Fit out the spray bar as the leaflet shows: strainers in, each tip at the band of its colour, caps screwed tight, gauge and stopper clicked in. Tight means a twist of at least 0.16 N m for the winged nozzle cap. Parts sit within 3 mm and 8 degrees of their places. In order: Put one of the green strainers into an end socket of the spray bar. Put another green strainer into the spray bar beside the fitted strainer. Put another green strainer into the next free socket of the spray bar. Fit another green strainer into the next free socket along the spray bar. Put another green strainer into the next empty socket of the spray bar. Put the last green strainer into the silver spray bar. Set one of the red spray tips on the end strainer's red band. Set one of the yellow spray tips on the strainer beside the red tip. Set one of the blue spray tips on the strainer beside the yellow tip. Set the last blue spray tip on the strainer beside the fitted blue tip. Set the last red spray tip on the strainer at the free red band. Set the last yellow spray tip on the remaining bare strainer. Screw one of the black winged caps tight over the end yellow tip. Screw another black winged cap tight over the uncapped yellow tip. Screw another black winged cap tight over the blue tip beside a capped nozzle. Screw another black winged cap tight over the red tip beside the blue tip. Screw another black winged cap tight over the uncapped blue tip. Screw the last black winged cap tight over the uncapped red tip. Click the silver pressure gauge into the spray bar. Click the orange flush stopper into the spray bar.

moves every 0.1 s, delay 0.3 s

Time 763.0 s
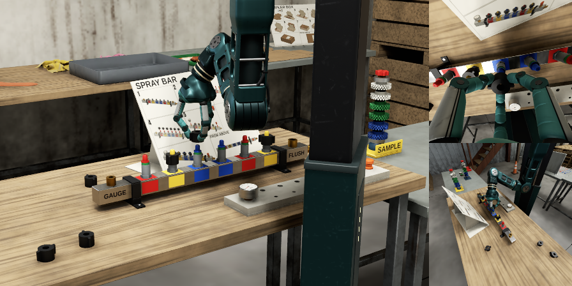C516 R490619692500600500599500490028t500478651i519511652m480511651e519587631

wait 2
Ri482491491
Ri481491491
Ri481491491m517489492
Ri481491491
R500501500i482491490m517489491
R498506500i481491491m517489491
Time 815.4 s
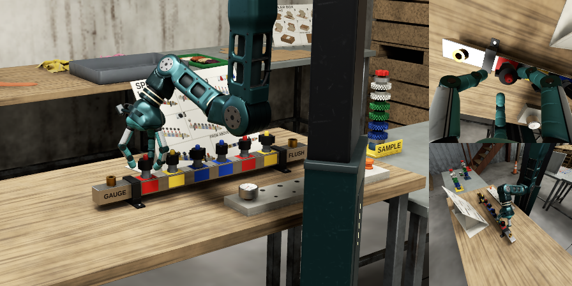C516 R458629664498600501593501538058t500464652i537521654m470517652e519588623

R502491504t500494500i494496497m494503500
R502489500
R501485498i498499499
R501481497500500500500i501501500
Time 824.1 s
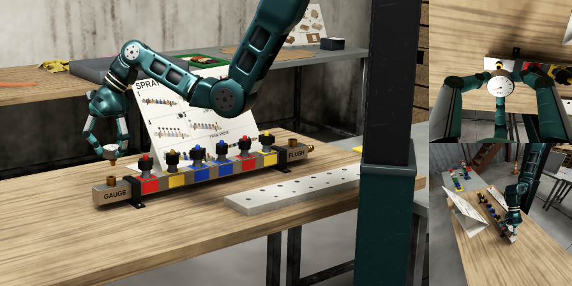C516 R437618655501600500598499520041t500471651i525515651m474515652e511579631

hold
hold
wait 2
R501506500500499500500
R502512500t500532483i460478471
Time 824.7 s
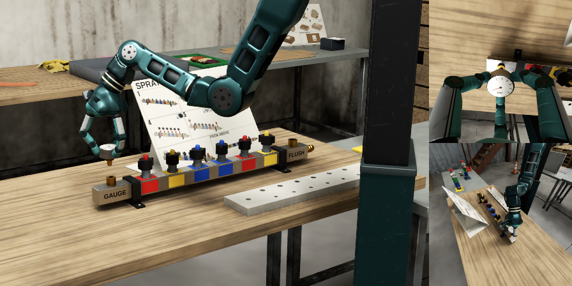C516 R435618655500600500598500520041t500471651i525515651m474515652e510578631

R501515500i460478471
R500513500i460478471
R500511500i460478471
R500508500i460478471
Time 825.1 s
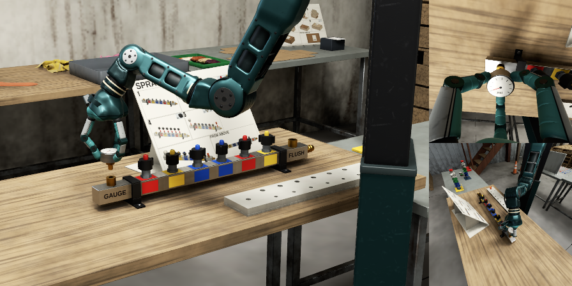C516 R436622655500600500598500521041t500471651i525515651m474515652e511579631

R500507500i460478471
R500506500i460478471
R500507500i460478471
R500507500i459478471
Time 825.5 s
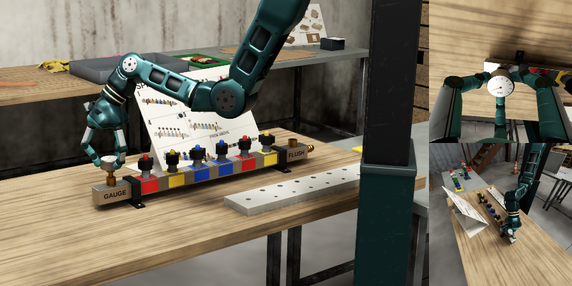C516 R436626655500600500598500521041t500471651i525515651m474515652e512579631

R501505500i459478471
Ri459479471
Ri460479471
R500500500i459479471
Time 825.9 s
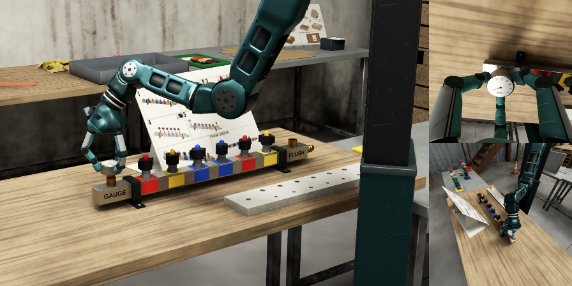C516 R436629655500600500598500521041t500471651i525515651m474515652e512579631

Ri459479471
R500503500i459479471
R500507500i459479471
R500510500i459479471
R500513500i459479472m541477470
R500516500i459479472
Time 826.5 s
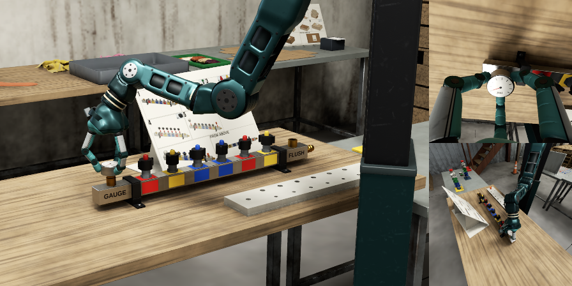C516 R436630655500600500598500521041t500471651i525515651m474515651e512579631

R500518500
R500519500
hold
hold
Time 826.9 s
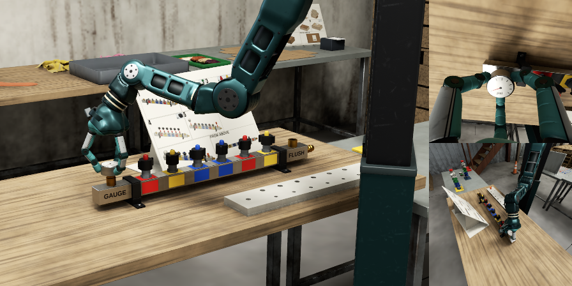C516 R436630655499600501598501521041t500472651i525515651m475515651e512579631

R500512500
R500507500
R500501500
R500497500
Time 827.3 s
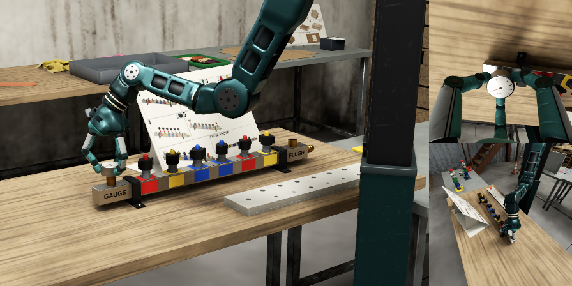C516 R436630655498600501598502521041t500472651i525515651m474515651e512579631

R500496500
hold
hold
hold
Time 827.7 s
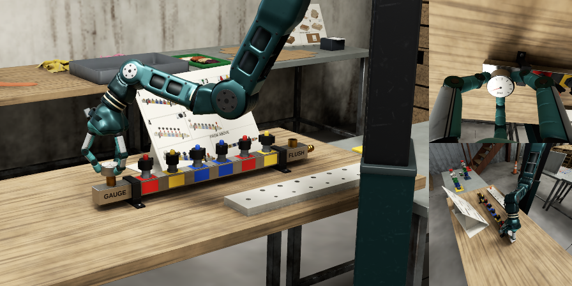C516 R436630655500600500598500521041t500472651i525515651m474515651e512580631

hold
R500498500t500517493i477487489m523487489
R500499500t500499500i499500500m501500500
Ri501500500m499500500
Rt500499500i501501500
R500500500t500499500i501501500m499500500
R500498500t500498500i501501500m499501500
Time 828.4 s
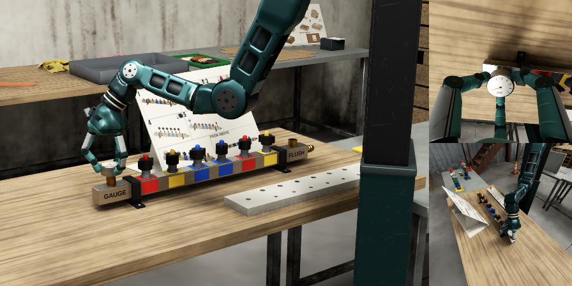C516 R436630655500600500598500521044t500470651i526515652m473515652e512579631

R501493500t500491500i508504500m493504500
R501488500t500491501m491505500
R503479501500502500500m493504500
R506472502500505500500t500502501i497498500m503498500
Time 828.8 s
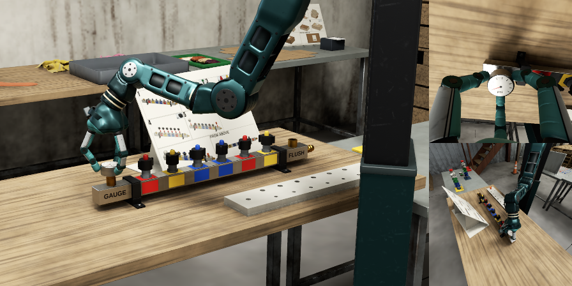C516 R436629655500600500598500521049t500468651i528516652m471517652e512579631

R516472505500508500500t500509500i491495500m510494500
R528476510500510499500t500511500i490494500
R540482515500513499500t500504499i496497499m504498499
R548489518500515500500t500515495i482489493m518489493
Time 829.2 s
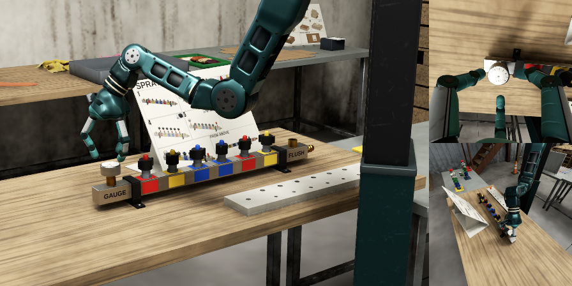C516 R438619656499600500599501516060t500462652i533519652m466520652e512579631

R552495519500515500500t500502500i499499500m502499500
R553499519500515499500t500512497i486492495m514492495
R553502519500515499500t500495503i507504504m494504504
R552504520500515499500
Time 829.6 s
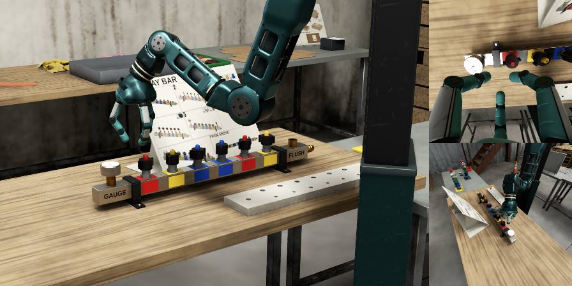C516 R455612662499600501600501497031t500475650i520511649m480512649e521583629

R552505520500515499500
R552506520500515499500m496502501
R553507519500515499500
R552508519500515499500
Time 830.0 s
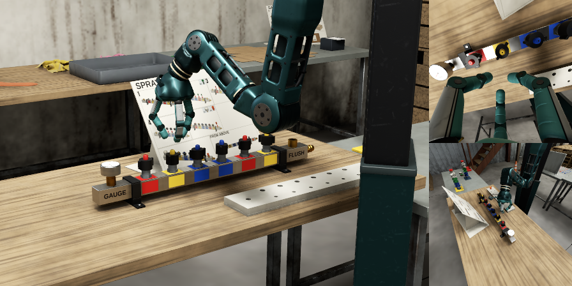C516 R478613670499600500597501474036t500473652i522513652m478513652e535587625

R552508520500515499500
R551509520501515499500
R551509520501515499500
R552509520500515499500
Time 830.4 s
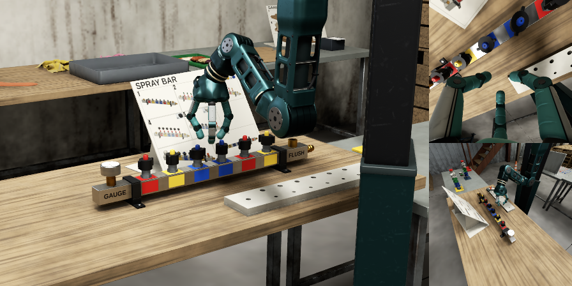C516 R501616678499600500588500453040t500472652i524514653m475514653e543588618

R552510520500515499500
R552511520500515499500
R551510520501515499500
R552510520501515499500
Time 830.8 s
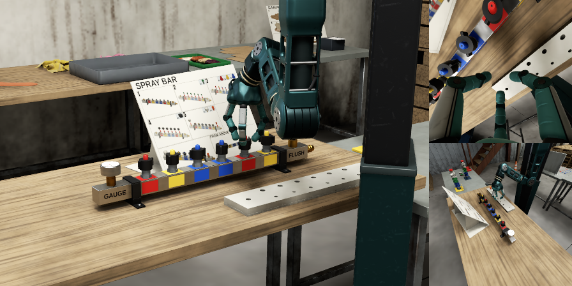C516 R523619686499600500576500434040t500472652i524514653m475514653e546588615

R552510520500515499500
R552510520500515499500
R552511521500515499500
R552511520500515499500
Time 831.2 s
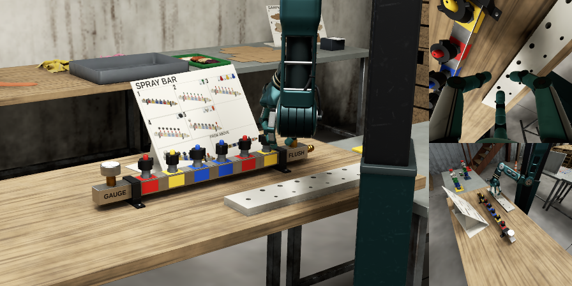C516 R546624693499600500559500419040t500472652i524514653m475514653e546588617

R552510520501515499500
R551510520501515499500
R551511520500515499500
R551511519500515499500
